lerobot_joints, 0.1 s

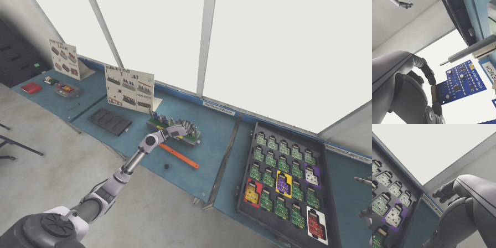R joints 24 34 110 24 -77 0, 593 -448 250, 30 -21 -93, 95 12 28, 96, tips 15 -12 123, 26 105 124, 5 106 125, -16 106 122, -40 102 103. L joints 2 24 109 89 -26 -138, 604 267 177, 100 8 -1, -8 98 -21, 19, tips 15 -23 109, 23 -69 110, 5 -45 63, -12 -43 56, -28 -41 51. Torso joints 489. Base. Camera 222 39 744, 51 32 -80, 53 -85 0
{"right_j1.pos": 23.6, "right_j2.pos": 34.2, "right_j3.pos": 109.6, "right_j4.pos": 24.3, "right_j5.pos": -76.6, "right_j6.pos": -0.1, "right_grip.pos": 100, "right_thumb_x.pos": 15.0, "right_thumb_y.pos": -12.0, "right_thumb_z.pos": 123.1, "right_index_x.pos": 25.9, "right_index_y.pos": 105.4, "right_index_z.pos": 124.4, "right_middle_x.pos": 5.0, "right_middle_y.pos": 106.3, "right_middle_z.pos": 125.3, "right_ring_x.pos": -16.1, "right_ring_y.pos": 106.2, "right_ring_z.pos": 121.7, "right_little_x.pos": -39.7, "right_little_y.pos": 102.0, "right_little_z.pos": 103.2, "left_j1.pos": 1.7, "left_j2.pos": 23.9, "left_j3.pos": 109.5, "left_j4.pos": 89.3, "left_j5.pos": -26.3, "left_j6.pos": -138.4, "left_grip.pos": 19, "left_thumb_x.pos": 15.0, "left_thumb_y.pos": -23.3, "left_thumb_z.pos": 109.1, "left_index_x.pos": 22.9, "left_index_y.pos": -68.7, "left_index_z.pos": 110.0, "left_middle_x.pos": 5.0, "left_middle_y.pos": -44.8, "left_middle_z.pos": 62.9, "left_ring_x.pos": -11.8, "left_ring_y.pos": -43.1, "left_ring_z.pos": 55.7, "left_little_x.pos": -27.8, "left_little_y.pos": -40.6, "left_little_z.pos": 50.8, "t1.pos": 489.5, "forward.pos": 0.0, "left.pos": 0.0, "turn_left.pos": 0.0}

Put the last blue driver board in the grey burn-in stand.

{"right_j1.pos": 23.6, "right_j2.pos": 34.2, "right_j3.pos": 109.7, "right_j4.pos": 24.3, "right_j5.pos": -76.6, "right_j6.pos": -0.1, "right_grip.pos": 100, "right_thumb_x.pos": 15.0, "right_thumb_y.pos": -12.0, "right_thumb_z.pos": 123.1, "right_index_x.pos": 25.9, "right_index_y.pos": 105.4, "right_index_z.pos": 124.4, "right_middle_x.pos": 5.0, "right_middle_y.pos": 106.3, "right_middle_z.pos": 125.3, "right_ring_x.pos": -16.1, "right_ring_y.pos": 106.2, "right_ring_z.pos": 121.8, "right_little_x.pos": -39.7, "right_little_y.pos": 102.0, "right_little_z.pos": 103.2, "left_j1.pos": 1.7, "left_j2.pos": 23.7, "left_j3.pos": 109.3, "left_j4.pos": 89.3, "left_j5.pos": -26.1, "left_j6.pos": -138.7, "left_grip.pos": 3, "left_thumb_x.pos": 17.6, "left_thumb_y.pos": -44.1, "left_thumb_z.pos": 101.0, "left_index_x.pos": 20.9, "left_index_y.pos": -48.8, "left_index_z.pos": 99.0, "left_middle_x.pos": 5.0, "left_middle_y.pos": -44.8, "left_middle_z.pos": 62.8, "left_ring_x.pos": -11.7, "left_ring_y.pos": -43.1, "left_ring_z.pos": 55.6, "left_little_x.pos": -27.6, "left_little_y.pos": -40.6, "left_little_z.pos": 50.8, "t1.pos": 489.5, "forward.pos": 0.0, "left.pos": 0.0, "turn_left.pos": 0.0}
